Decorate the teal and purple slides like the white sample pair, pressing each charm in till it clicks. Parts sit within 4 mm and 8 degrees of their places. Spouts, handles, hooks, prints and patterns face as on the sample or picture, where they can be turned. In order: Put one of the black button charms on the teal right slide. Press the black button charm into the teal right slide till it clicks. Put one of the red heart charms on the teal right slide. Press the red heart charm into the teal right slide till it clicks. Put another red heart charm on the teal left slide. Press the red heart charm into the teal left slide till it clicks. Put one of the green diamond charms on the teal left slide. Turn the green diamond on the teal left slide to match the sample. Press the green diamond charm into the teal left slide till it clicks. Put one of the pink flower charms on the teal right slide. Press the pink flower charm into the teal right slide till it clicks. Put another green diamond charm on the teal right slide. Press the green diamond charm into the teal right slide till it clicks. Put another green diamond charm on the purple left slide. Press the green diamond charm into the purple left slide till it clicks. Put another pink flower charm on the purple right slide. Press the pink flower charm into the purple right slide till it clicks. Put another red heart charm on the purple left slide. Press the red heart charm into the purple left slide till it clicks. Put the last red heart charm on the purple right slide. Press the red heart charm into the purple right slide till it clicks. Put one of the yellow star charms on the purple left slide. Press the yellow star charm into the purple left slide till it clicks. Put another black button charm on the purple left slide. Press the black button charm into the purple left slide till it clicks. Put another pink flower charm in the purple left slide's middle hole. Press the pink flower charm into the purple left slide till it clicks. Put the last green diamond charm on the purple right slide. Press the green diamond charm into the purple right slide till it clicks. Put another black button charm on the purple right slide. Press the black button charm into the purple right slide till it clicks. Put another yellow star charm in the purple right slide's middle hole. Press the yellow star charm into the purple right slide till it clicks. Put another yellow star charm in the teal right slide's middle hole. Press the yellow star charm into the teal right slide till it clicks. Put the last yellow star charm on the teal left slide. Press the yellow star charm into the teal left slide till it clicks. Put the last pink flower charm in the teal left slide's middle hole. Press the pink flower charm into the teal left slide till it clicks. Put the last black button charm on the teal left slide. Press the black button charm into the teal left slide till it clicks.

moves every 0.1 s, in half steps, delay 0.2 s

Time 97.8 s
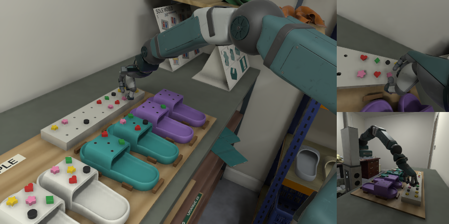C530 R481619468494600498451499587013t517527606i517567608m506543574e546527380

hold
hold
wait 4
R498514501t501504500i501495500
R498526501
R498522501i501495500
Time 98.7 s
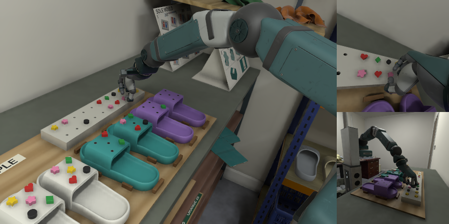C530 R481620468494600499451498587013t517527606i517567608m506543574e546528380

Rt500503500i500495500
R500504500i500495500
R501502502t500499500i499500500
R500502500t500500499i500499499m500500499
Rt500501499i500498498m500500497
